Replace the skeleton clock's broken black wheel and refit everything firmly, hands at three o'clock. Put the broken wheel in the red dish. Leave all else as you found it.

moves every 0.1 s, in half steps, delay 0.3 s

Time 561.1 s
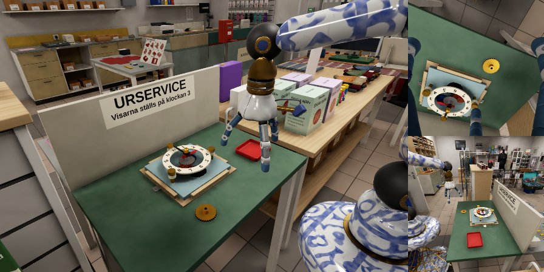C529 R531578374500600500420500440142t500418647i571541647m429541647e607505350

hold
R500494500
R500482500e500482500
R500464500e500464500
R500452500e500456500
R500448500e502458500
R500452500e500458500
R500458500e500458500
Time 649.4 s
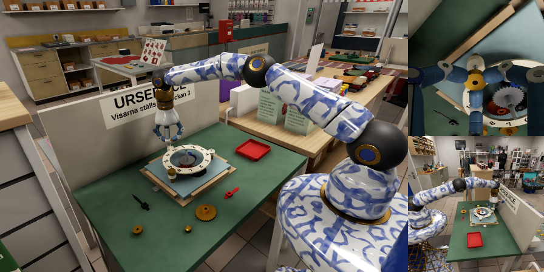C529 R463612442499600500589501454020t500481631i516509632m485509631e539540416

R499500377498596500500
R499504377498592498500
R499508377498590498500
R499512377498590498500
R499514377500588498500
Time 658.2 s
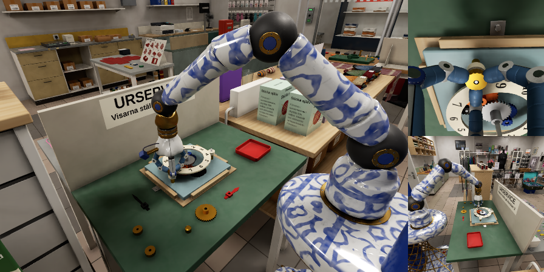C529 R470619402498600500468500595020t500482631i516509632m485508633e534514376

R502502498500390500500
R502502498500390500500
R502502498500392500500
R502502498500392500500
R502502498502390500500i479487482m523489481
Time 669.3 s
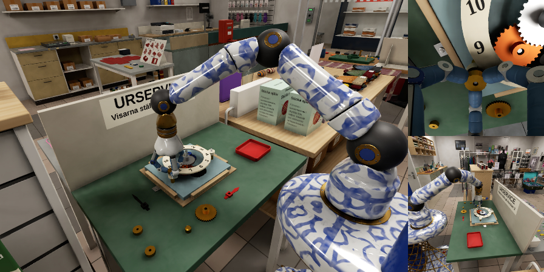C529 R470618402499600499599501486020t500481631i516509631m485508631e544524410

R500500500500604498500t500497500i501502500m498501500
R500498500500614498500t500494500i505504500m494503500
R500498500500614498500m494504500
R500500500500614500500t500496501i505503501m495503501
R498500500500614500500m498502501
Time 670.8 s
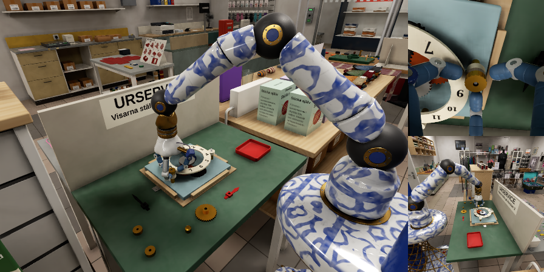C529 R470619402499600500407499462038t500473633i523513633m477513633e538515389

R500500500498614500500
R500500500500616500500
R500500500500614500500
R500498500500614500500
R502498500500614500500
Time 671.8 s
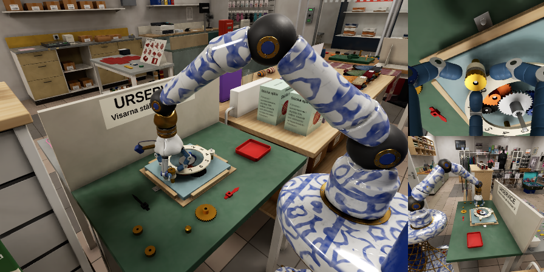C529 R470619402499600499529501596038t500473633i523513633m477513633e533515373

R500500500500616500500
R502498500500616500500
R500498500500614500500
R500500500500606500500
R500498500500568500500
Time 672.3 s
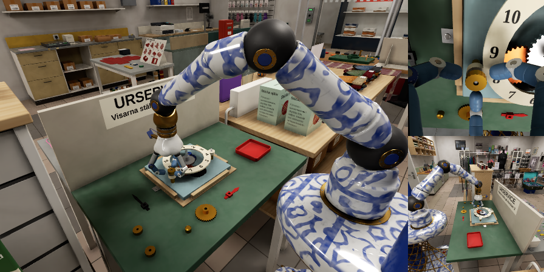C529 R470619402499600499598501521038t500473633i523513633m477513633e530517365

hold
R500500500
R500500500502500500500
hold
hold
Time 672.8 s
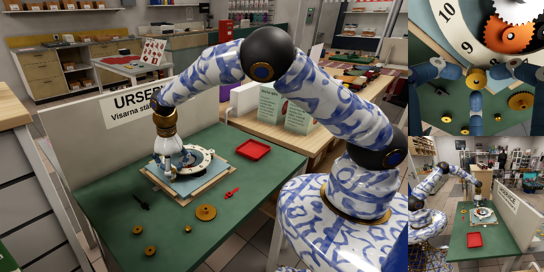C529 R470618402499600499587501451038t500473633i523513633m477513633e528519359

Rt500504500i498499500m502499500
R500502500498504500500t500506500i496498500m504498500
R502504500498508500500t500506500
R502504500498508500500t500504500i496497500m504497500
Ri496497500m504497500
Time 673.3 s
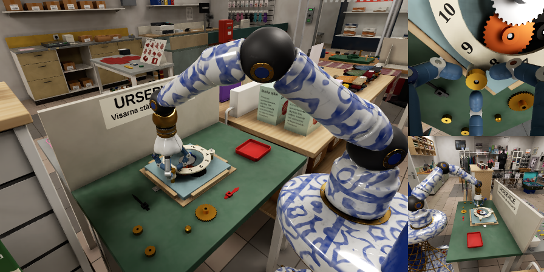C529 R470618402499600500587501450037t500474633i523513633m477513633e528519359

R500500500500500500500t500503500i496498500
R500498500500492500500t500500499i497499499m503499499
R500500500500456500500t500505496i491495494m509495494
R500500500500416500500t500510493i486492489m515492489
R500500502500398500500t500511493i485490488m515492489
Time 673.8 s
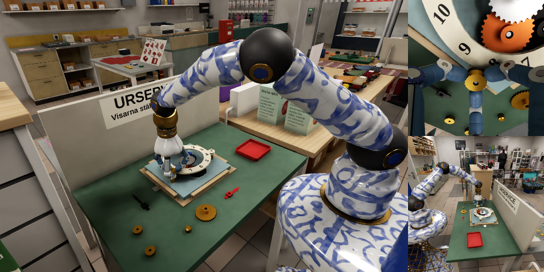C529 R470619402499600499584500446024t500480633i517510633m483510633e528520359

R500498502500394500500t500510494i486491489m513492490
R500498500500394500500t500509495i488491490m513492491
R500498500500394500500t500508496i489492491m512493492
R500498500500394500500t500507496i490492492m511493493
R500500500500394502500i490492493m510494494
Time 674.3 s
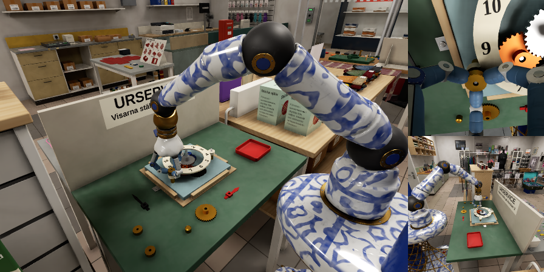C529 R470619402499600499600501505020t500482631i515510631m485509631e530517364

R500500500500394502500t500506497i491493493m509494494
R500500500500394500500i492493494
R500500500500396500500t500505497m508495495
R500500498500396500500
R500500498500394500500i493493494
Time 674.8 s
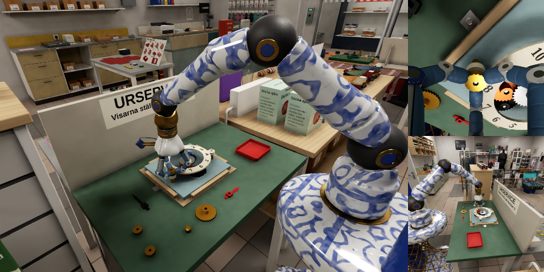C529 R470619402499600499542501591020t500482631i515510632m485509631e533515372

R500500498500394502500m507495495
R500502498500394502500
R502502498500394500500
R502502500500394500500
R502502500500394500500t500506497i492492493m509495494
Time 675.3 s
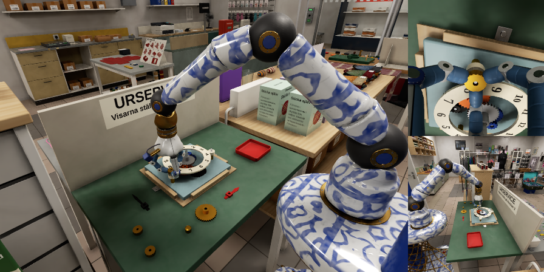C529 R470619402499600499448500585020t500482631i515509632m485509631e535514380

R502502500500394500500i491492493m509494494
R502502500500394500500
R502500500500396500500t500507497
R502502500500394500500
R502502500500394500500
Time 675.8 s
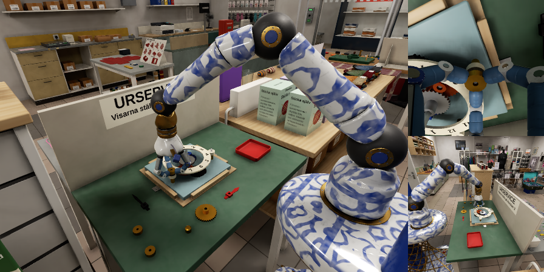C529 R470619402499600500400499503020t500481631i515509631m485509631e537515387

R502502500500394500500
R502502502500394502500
R502502502500394502500
R500502502500396500500
R500502502500396500500t500506497i492492494m508495495
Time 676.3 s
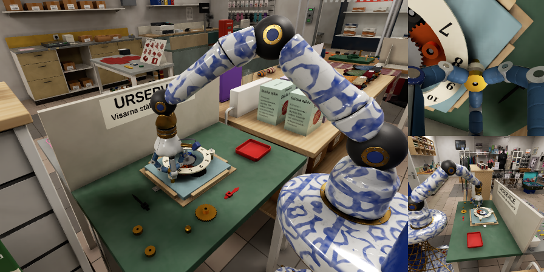C529 R470619402499600500442499418019t500482631i515509631m485508631e540516394

R500502502500394500500
R500502502500394502500
R500502502500394502500
R500502500500394502500
R500502500500394500500
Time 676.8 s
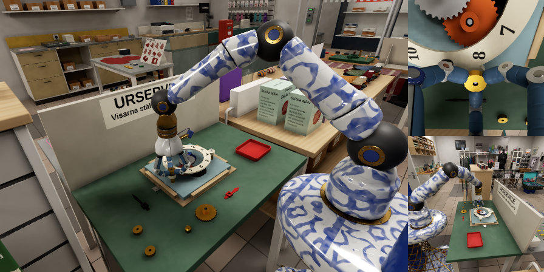C529 R470619402498600500527500404019t500482631i515509631m485508631e542519402

R500502500500402500500
R498498500500438500500
R500496500500478502500t500505497i493493494m507494495
R500496500
Ri493493495m507495496
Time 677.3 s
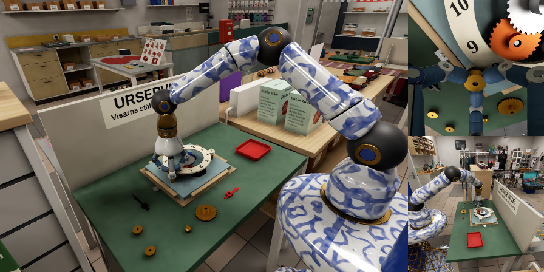C529 R470619402499600499597501477020t500482631i515508631m485509631e544524409

R498498500500500500500
Rt500506497
Rm507494495
R498496500
R498482500
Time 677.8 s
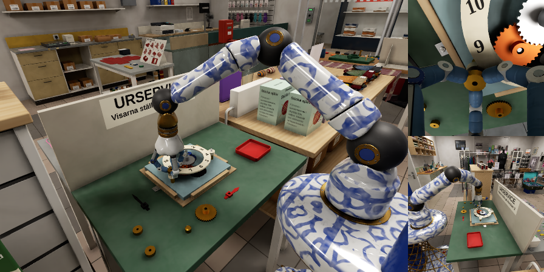C529 R470618402498600499599502487020t500481631i516508631m485508631e545523410

R498468500500504498500i494494495m506495496
R496470499500518498500
R493482495500538498500t500505497m505496496
R486490486500564498500
R477494477502588498500i494495496m505496497
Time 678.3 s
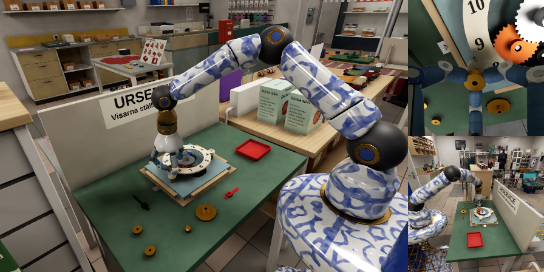C529 R470614402498600499599502486020t500481632i516508631m485508631e546522409

R467498468502600498500t500506497
R463502465502606498500t500507496i493494495m506495496
R461508463502608500500
R458510459502608500500
R456512458502608500500
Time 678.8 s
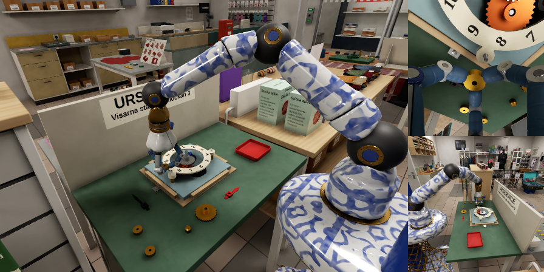C529 R465612398499600500571500430020t500480632i516507631m485508631e540521402

R456514460502608500500
R456518460502610500500
R456520460504610501500
R456524460504608501500
R458526461502608502500
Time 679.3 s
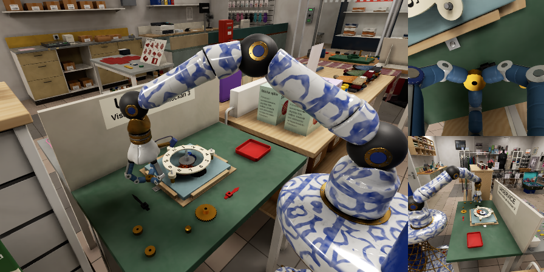C529 R454615387501600500479501402020t500481632i516507631m485508631e529526388

R463532463502608502500
R465536465505606503500
R472542474505598503500
R481544482503582504500
R491538491500552502500
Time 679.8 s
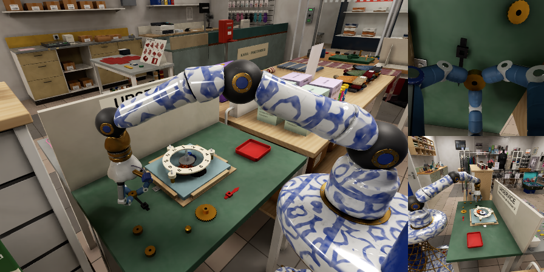C529 R443621377502600501410502457020t500481632i516507631m485508631e519538375

R497530496500522502500
R500524500
R500518502
R500510500500500500500
hold
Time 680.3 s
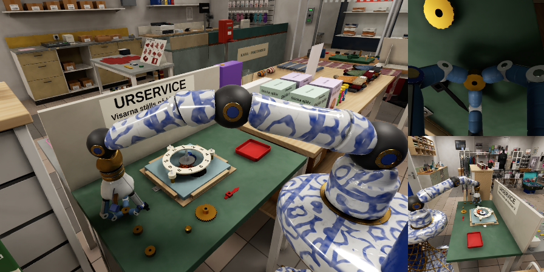C529 R438631372502600502404502526020t500481632i516507631m485508631e514548369

Rt500508496m506494495
Ri492494495m507494495
Rt500506497i494495496m505495496
R500502502t500502499i498498499m502498499
R500500502t500499500i501500500m499500500
Rt500499500m499501500
R502500500t500498500i501501500m498501500
Rt500498500i502501500m498501500
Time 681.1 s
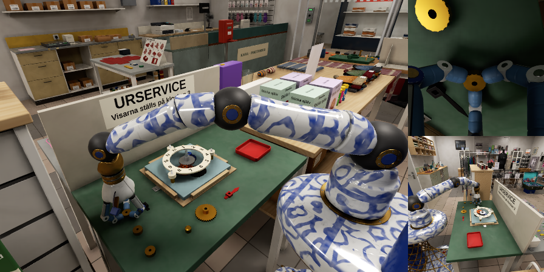C529 R438634372501600502404501527020t500480631i516508631m485507631e514549369

Rt500494500i506503500m494504500
Rt500493501i507505501m493505501
R500496500t500495501
R500482500i503503501m496503501
R500464502500498500500
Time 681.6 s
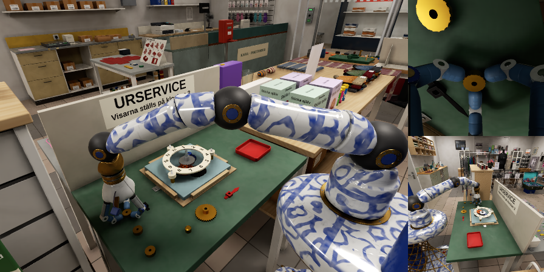C529 R438634372502600502404501527027t500476632i519509631m482509631e514549369

R510454513498486500500
R524450529498472500500
R542446553498462498500
R556446571498454498500
R566452584498452500500
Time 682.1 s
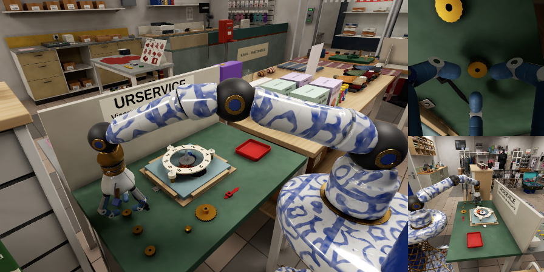C529 R439627374501600501402501520040t500471633i524514632m476514632e516544370

R571456587498452500500
R573460587498454498500
R573464589498454498500
R573468591498452500500e563460558
R573472591498452500500
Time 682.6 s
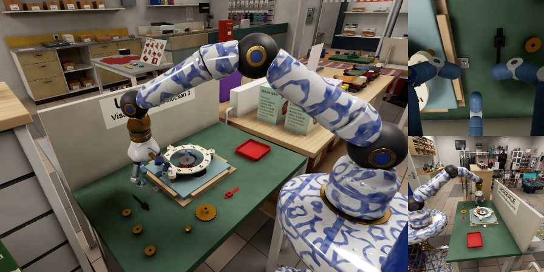C529 R454615392500600501402500482041t500471633i524514632m475514632e528524383

R571480589498450500500
R568488581500450500500
R553504561500456500500
R534520538500464498500
R515534518500480498500
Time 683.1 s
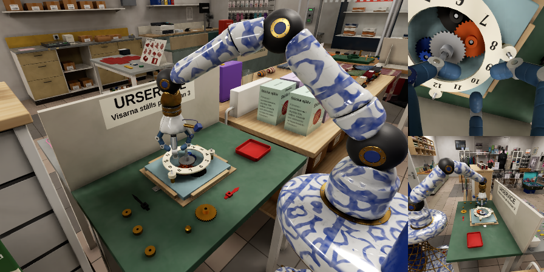C529 R475607418499600499422498437041t500471633i524514632m475514632e545513397

R505538505
R500534500
R500526500
R500514500500500500500
hold
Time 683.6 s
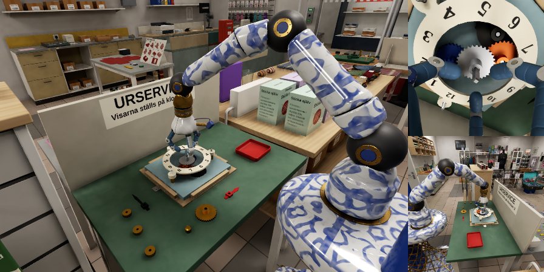C529 R481613425499600499437499422041t500471633i524514632m475514632e549514404

hold
hold
R500508500t500498500i502502500m498501500
R500516500500498502500t500494504i507505506m493504506
Rt500490509i512507512m488507512
Rt500484513i515508513m485508513
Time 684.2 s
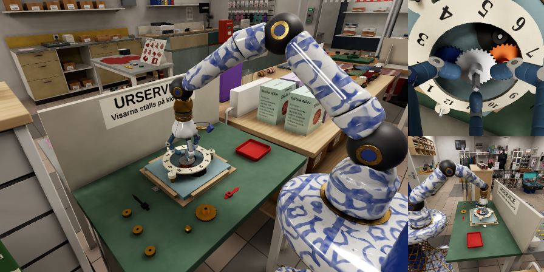C529 R481617425499600499437499422041t500471633i524514632m475514632e548515404

R500500500t500482509i515509508m485509508
Rt500483504i515509503m486508503
Rt500484501i515509501m485509501
Rt500481500i516509500m484509500
Rt500481500i519511499m480512499
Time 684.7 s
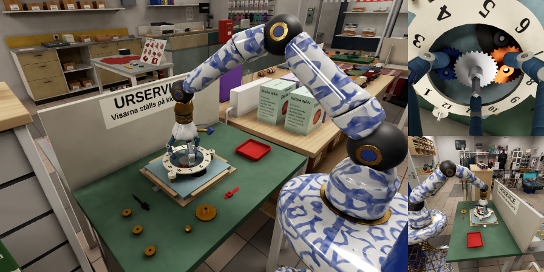C529 R481619425498600499438498422083t500451646i543525646m457525646e548516405

Rt500478499i523513498m477514498
Rt500474496i526515496m474516495
R500502502t500469494i529517494m470518493
R500494502t500469493i532519491m467520490
R500484502t500468491i535521487m464523487
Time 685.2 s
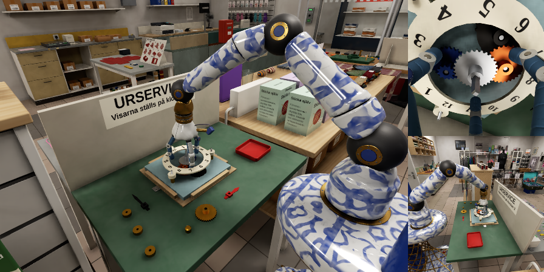C529 R481618425498600499438498422095t500443649i548527650m452527650e548516405

R500474500t500467490i538524484m462525484
R500466502t500465489i540526482m459527482
R500458502t500463488i542527480m456529479
R500454502t500462487i545529477m454531476
R500456500t500460486i547531474m451532473
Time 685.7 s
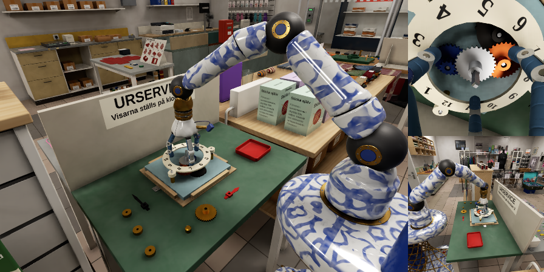C529 R481615425498600499438498422096t500442649i549526651m452526651e549515404

R500464500t500459486i549532472m450533472
R500480500t500457485
R500492500t500456485
Rt500455484
Rt500455485i549532473
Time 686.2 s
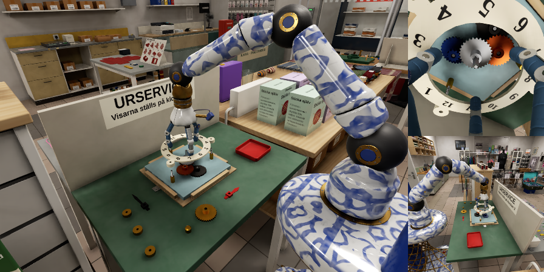C529 R481605425498600499438499422096t500444648i549528650m452527651e552511402

hold
Rt500456486
Rm450533472
R503496504
R510492515500494498500
R521488531500488498500
R536488556500482500500
R549492578498480500500
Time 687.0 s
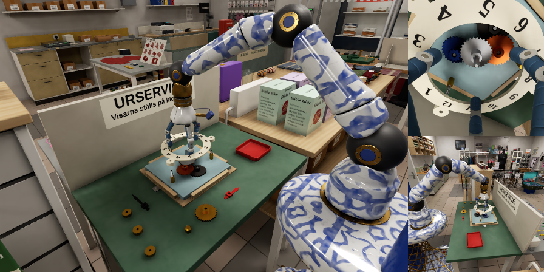C529 R481604426499600499438499421096t500444647i549528650m452527650e552511402

R555496587498480500500
R555500589498480500500
R557502589498480502500i549532473
R557508591498482502500
R557512591500482500500
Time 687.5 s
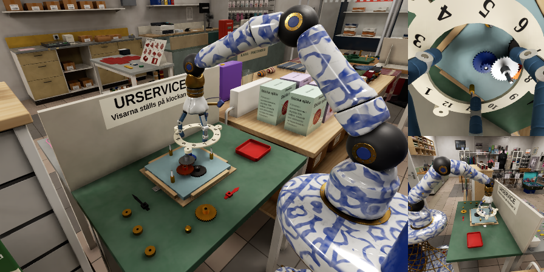C529 R492602444499600498453498412096t500444647i549528650m451527650e558511409

R555518589500482500500
R554526585498482500500
R552536582498482500500
R547552574500480502500m451533473
R539566559500482502500
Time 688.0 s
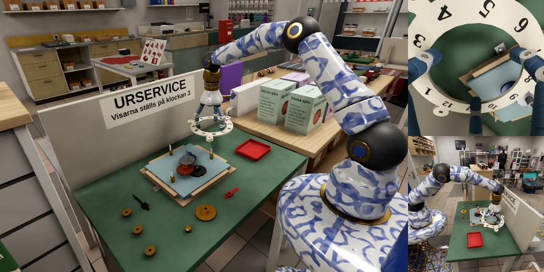C529 R507606468499600496469496405096t500444647i549528650m451527650e566518420

R523574535502488500500
R510572515502494500500
R502552502
R500532500
R500520498
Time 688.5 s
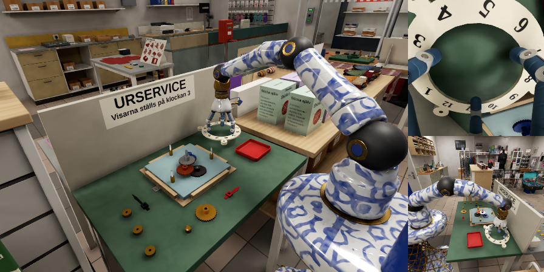C529 R516620484498600495483494402096t500444647i549528650m452528650e569532431

R500516498i549533473
Rm451533473
R500502500500498500500
hold
hold
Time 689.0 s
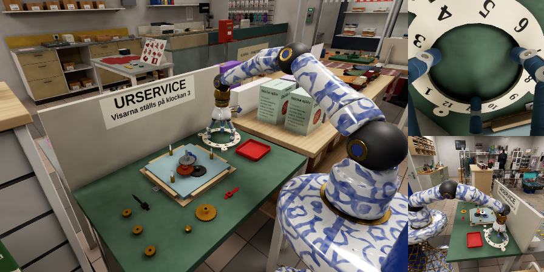C529 R516630484498600495484495401096t500444647i549528650m451528650e568536433

Rt500460489i543529479m457530478
R500500498t500492499i513509495m485510494
R500498498t500503499i502501496m496503496
R500496498t500505500i499499497m502499497
R500492500t500507500i494495499m507496499
R500480500t500509500i490494500m510494500
R498462498500502500500t500510497i490494499m510494499
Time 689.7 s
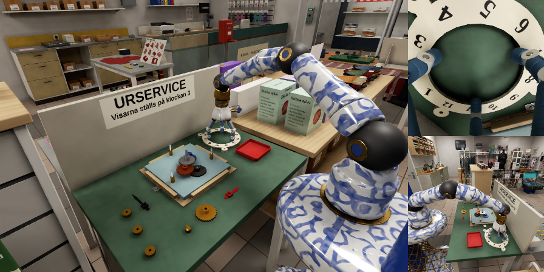C529 R516630484499600495485495401096t500445647i549529648m451529648e568536433

R492438489500510500500t500511492i490494494m510494494
R485424476500518500500t500511489i490494490m510494490
R471428453500526498500t500512490i489494488m511493488
R459440435500532498500i494497496m505497496
R451452422500534498500t500505501i493496500m506496500
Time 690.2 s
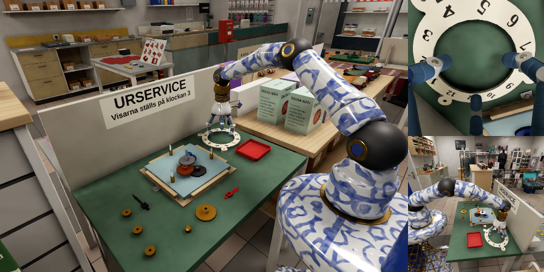C529 R516622483498600496482495402069t500459643i538522645m463522645e569531431

R448462416502534498500t500493505i499500498m500500498
R448472414502534498500t500496500i499499496m501499496
R447476412500532498500t500500495
R445480413500532500500t500505495i499499498m502499498
R445486411500534500500t500501499i497498499m503498499
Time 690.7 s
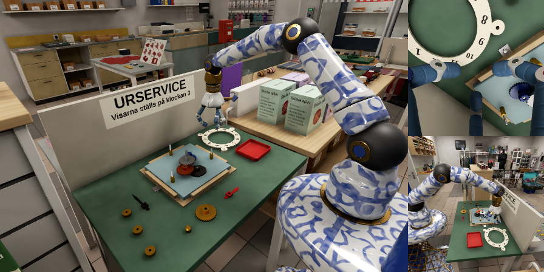C529 R505607465498600497455497411045t500469637i526515636m474515636e565517419

R445492411500534498500t500505499i490494495m510495495
R445496413502534498500t500499500i499500500m501500500
R451500420502534500500t500501499i498499500m502499500
R458508429500532500500i504503502m496502502
R471514452500526500500t500501500
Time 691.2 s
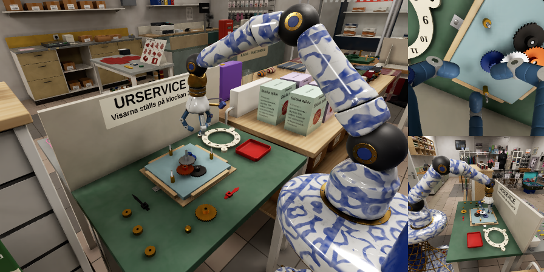C529 R491602441499600498430498429039t500470633i523513631m477513631e557511407

R484522474500520500500i503502501
R494540489
R499558496
R500558500500500500500
R500546502
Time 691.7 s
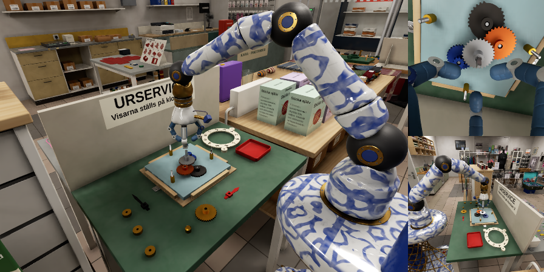C529 R481605426499600500413499450040t500471632i524514632m476514632e550510399

R502536500
R502528500
R500514500
R500504500
hold
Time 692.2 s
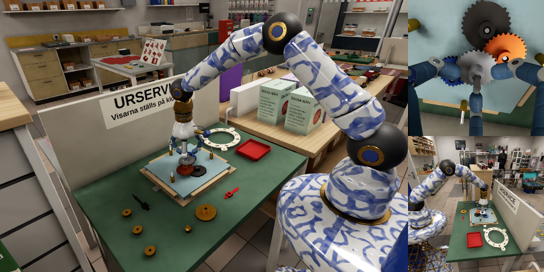C529 R481618425500600500413499451041t500471632i525514632m476514632e546515402

hold
R500502500t500506500i496497500m504498500
R500504500
Rt500505500
Rt500503500i496498500m504498500
R500500500t500502500i496498500
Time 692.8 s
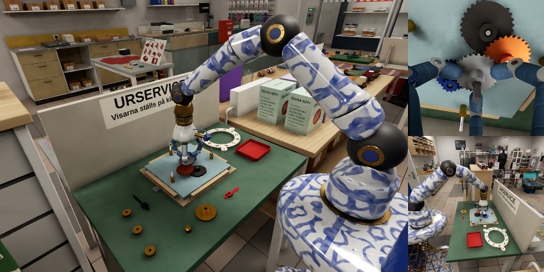C529 R481621425499600500413499451036t500474633i523513632m477513632e546516402

Rt500503500i496498500m504498500
Rt500503500i496498500m504498500
Rt500504500i496498500m504498500
R500498500t500504500i496498500m504498500
Rt500504500i496498500m504498500
